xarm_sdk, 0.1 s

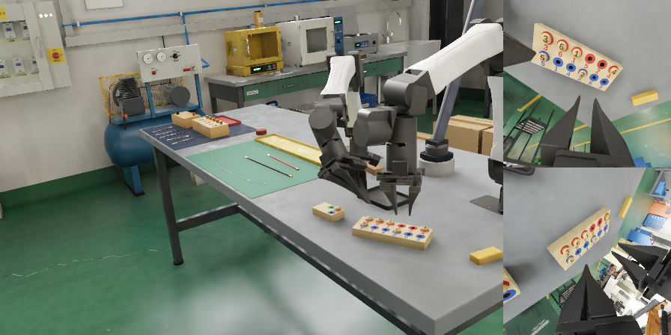R 385 177 74, 11 77 -63, -44 61 66, 0. L 369 277 80, 14 17 -98, -71 71 2, 23. Camera 953 937 493, -34 -88 -32, -91 39 -11
right.set_servo_cartesian([384.6, 177.1, 73.8, 133.8, 24.0, -166.8])
right.set_gripper_position(0)
left.set_servo_cartesian([368.7, 277.2, 80.3, 178.7, 12.7, -135.3])
left.set_gripper_position(264)

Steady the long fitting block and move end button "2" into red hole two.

right.set_servo_cartesian([385.3, 179.9, 70.2, 133.6, 23.8, -167.0])
left.set_servo_cartesian([367.7, 273.4, 75.3, 178.9, 12.9, -135.1])
